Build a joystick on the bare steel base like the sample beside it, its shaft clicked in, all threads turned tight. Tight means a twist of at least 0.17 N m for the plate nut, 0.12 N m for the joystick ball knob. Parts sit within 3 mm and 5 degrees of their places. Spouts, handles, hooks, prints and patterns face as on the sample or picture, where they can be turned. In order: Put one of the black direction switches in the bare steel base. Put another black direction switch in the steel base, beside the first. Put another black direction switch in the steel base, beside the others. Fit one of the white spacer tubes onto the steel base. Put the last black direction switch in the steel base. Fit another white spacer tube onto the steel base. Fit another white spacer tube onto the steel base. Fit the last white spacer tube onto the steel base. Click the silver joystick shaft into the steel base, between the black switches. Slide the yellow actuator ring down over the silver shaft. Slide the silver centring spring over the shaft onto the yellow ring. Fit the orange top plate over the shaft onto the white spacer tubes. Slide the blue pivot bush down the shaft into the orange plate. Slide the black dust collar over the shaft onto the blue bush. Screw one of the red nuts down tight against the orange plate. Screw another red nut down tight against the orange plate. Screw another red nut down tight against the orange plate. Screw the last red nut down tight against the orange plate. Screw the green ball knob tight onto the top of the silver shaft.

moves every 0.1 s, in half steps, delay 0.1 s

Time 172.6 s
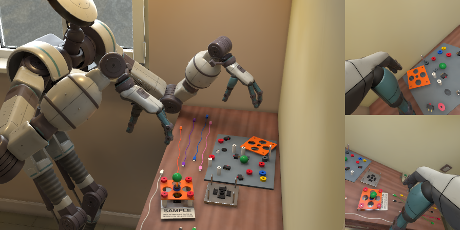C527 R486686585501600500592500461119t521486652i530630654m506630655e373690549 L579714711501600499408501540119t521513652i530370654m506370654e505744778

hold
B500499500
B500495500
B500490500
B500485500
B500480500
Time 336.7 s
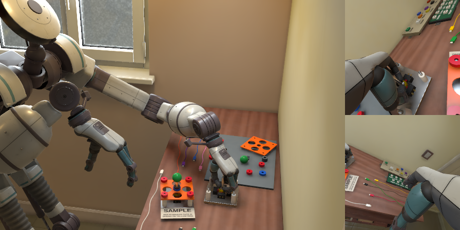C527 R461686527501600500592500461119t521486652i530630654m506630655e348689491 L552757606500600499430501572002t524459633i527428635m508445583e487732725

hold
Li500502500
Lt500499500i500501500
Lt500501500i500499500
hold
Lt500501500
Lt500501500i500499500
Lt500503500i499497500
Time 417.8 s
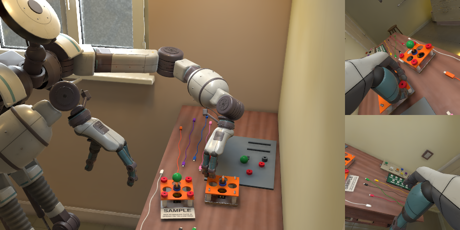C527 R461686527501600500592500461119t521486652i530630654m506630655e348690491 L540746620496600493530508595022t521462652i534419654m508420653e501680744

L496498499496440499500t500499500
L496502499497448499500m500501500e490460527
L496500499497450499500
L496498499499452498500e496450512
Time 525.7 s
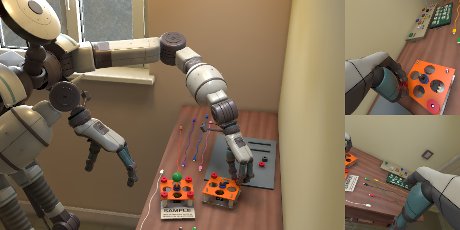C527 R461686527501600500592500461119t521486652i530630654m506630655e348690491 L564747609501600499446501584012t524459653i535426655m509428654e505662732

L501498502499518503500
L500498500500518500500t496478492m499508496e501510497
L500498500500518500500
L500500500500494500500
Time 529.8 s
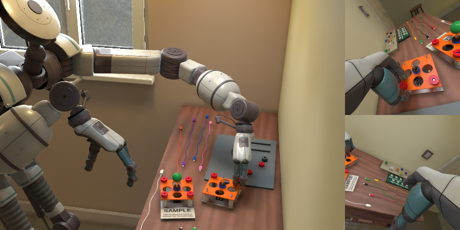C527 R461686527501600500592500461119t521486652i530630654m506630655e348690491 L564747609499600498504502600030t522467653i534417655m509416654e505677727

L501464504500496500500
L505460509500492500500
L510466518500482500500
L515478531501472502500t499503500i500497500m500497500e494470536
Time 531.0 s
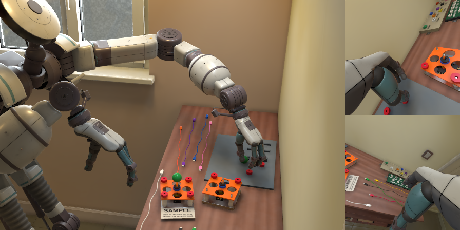C527 R461686527501600500592500461119t521486652i530630654m506630655e348690491 L577743632499600499432501574034t521469653i534415655m509415654e500662746

L520528538502462499500
L513530525502474499500
L506526511
L504520505
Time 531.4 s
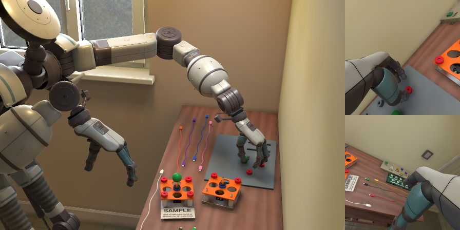C527 R461686527501600500592500461119t521486652i530630654m506630655e348690491 L580748639499600499417500556034t521469653i534415655m509415654e500661748

hold
hold
hold
L499508498
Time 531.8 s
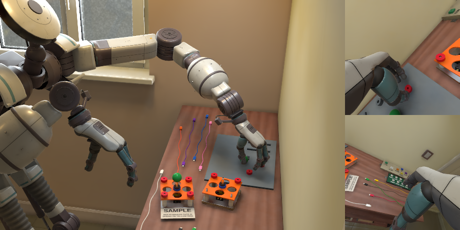C527 R461686527501600500592500461119t521486652i530630654m506630655e348690491 L581750639499600499417500556034t521469653i534415655m509415654e500663748

L499516498
L500526500
L500528500
L500528500
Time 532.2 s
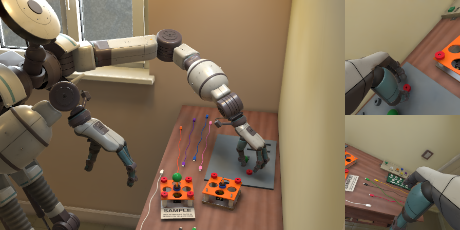C527 R461686527501600500592500461119t521486652i530630654m506630655e348690491 L581753639499600499417500556034t521469653i534415655m509415654e500664747

L500524500
L500516500e502502495
L500512500
L500506500
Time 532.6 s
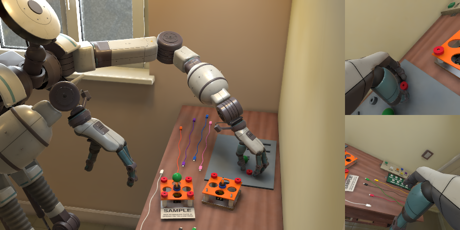C527 R461686527501600500592500461119t521486652i530630654m506630655e348690491 L580758639499600499417500556034t521469653i534415655m509415654e500666747

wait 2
Lt500499500i500502500m500502500
Lt500495500i500505500m500505500
Li500505500
Li500506500m500505500
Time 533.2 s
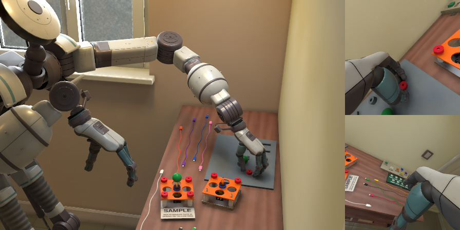C527 R461686527501600500592500461119t521486652i530630654m506630655e348690491 L580758639499600499417500556031t521468653i534417655m509416654e500666746

Lt500497500i500506500m500505500
Lt500497500i500506500m500505500
Li500506500m500505500
Lt500502500i500501500m500505500
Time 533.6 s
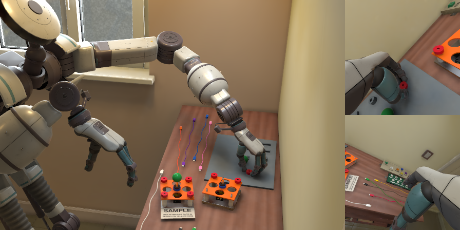C527 R461686527501600500592500461119t521486652i530630654m506630655e348690491 L580758639499600499417500556020t521464653i534424655m509423654e500666746

Lt500502500m500505500
Lm500505500
Lt500497499i500503499m500500499
Lt501493499i499505499m500501499
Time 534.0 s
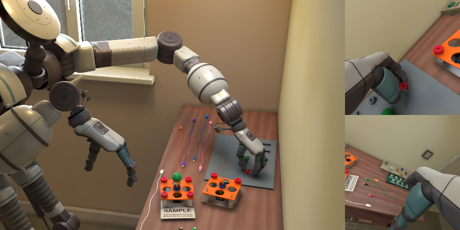C527 R461686527501600500592500461119t521486652i530630654m506630655e348690491 L580758639499600499417500556019t521466653i534425655m509428655e500666746

hold
hold
L500492500t501494499i499505498
L500482500t501493498m500502499
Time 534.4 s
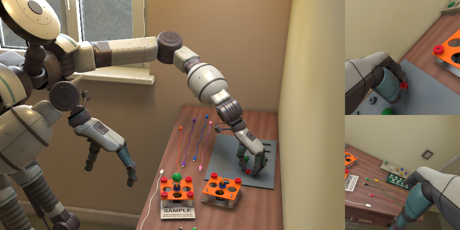C527 R461686527501600500592500461119t521486652i530630654m506630655e348690491 L580758639499600499417500556016t521464653i534426655m509428654e500666746

L499466498500498500500t501492498i499506498
L498454494500496500500t501491498m500503498
L492450482500492500500m500503499e502474493
L485452469500486500500i499507498e505472483
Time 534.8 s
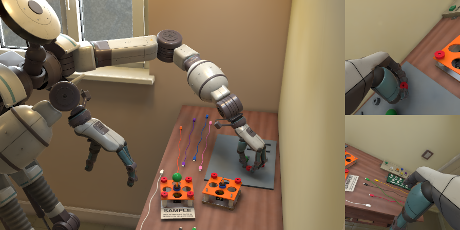C527 R461686527501600500592500461119t521486652i530630654m506630655e348690491 L580752638500600499416500554015t521463653i534426655m509429654e500664747

L479458452500478500500e510472467
L473466442500472500500t501490498m499503499
L470472432502468499500t501489497i499507498m499504498
L466480427503464501500
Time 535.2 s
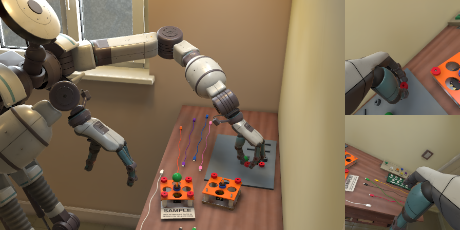C527 R461685527501600500592500461119t521486652i530630654m506630655e348690491 L576744630500600499409500542015t521463653i534426655m509429654e502659742

L467480423500462500500t502489497i499508498e518482419
L467482423500462500500
L465484423502464499500
L463488424502464499500
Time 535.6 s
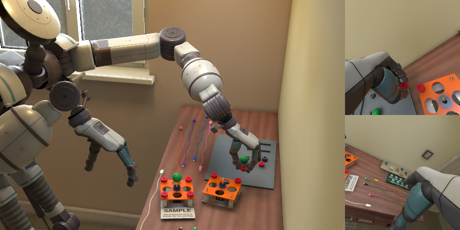C527 R461686527500600500592500461119t521486652i530630654m506630655e348690491 L570739616499600499402500518014t521463653i534426655m509429654e505656728

L465488425502464499500e509490404
L465490425500464500500e505486399
L469492430500466500500
L471494436502470499500
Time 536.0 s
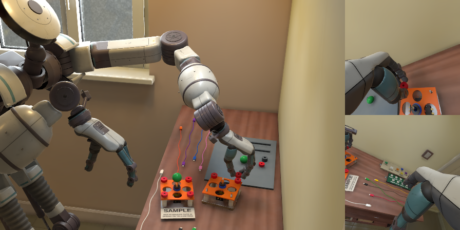C527 R461686527500600500592500461119t521486652i530630654m506630655e349690491 L562737601499600499400499493014t521462653i534426655m509429654e507654709

L476500449503476501500
L478506457501480502500
L488518470500486500500
L493526479502490499500
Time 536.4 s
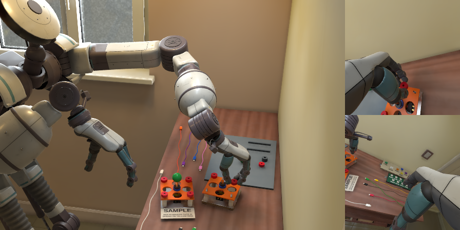C527 R461686527501600500592500461119t521486652i530630654m506630655e348690491 L557737590499600499403499474014t521462653i534426655m509429654e506656694

L497528492e498510482
L499522496e499504490
hold
L498504501
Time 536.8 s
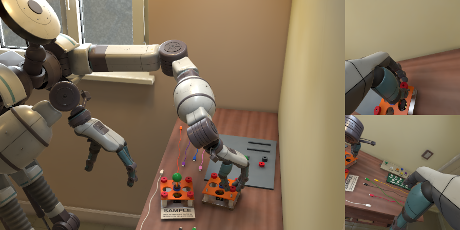C527 R461686527501600500592500461119t521486652i530630654m506630655e348690491 L556742587499600500405499470014t521462653i534426655m509429654e506658689

hold
hold
hold
L500500500498500501500
L500502500
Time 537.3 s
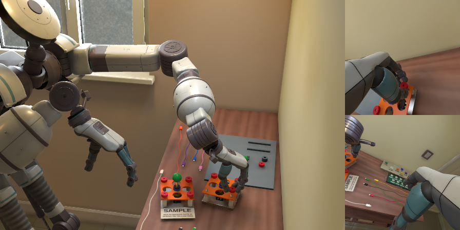C527 R461686527501600500592500461119t521486652i530630654m506630655e348690491 L556743587499600500405499470014t521462653i534426655m509429654e506658689

L500504500
L500508500
L500510500
L500510500i498509497m500503499
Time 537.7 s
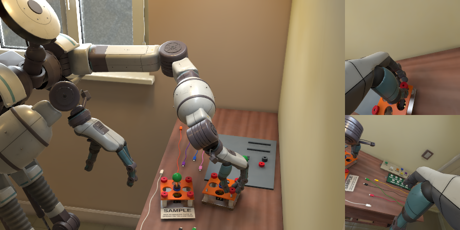C527 R461686527501600500592500461119t521486652i530630654m506630655e348690491 L556744587499600499405498470014t521462653i534426655m509429654e506659689

L500506500
L500504500
L500506500
L500508500
